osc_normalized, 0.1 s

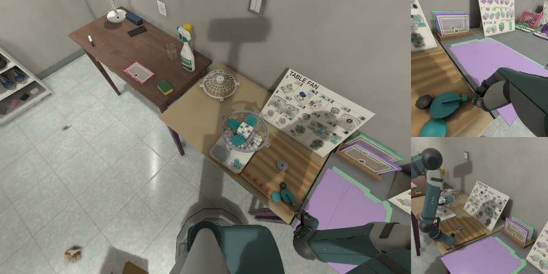R 363 245 45, -10 52 -85, 97 -14 -21, 0, tips 15 41 124, 21 51 125, 4 49 125. Base. Head 90 65. Camera -60 234 884, 0 42 -91, 100 0 0

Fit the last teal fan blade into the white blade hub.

[-0.006, 0.004, 0.062, 0.000, 0.000, 0.000, 1.00, 0.000, 0.000, 0.000, 0.000, 0.000, 0.000, 0.000, 0.000, 0.000, 0.000, 0.000, 0.000, 0.000, 0.000]
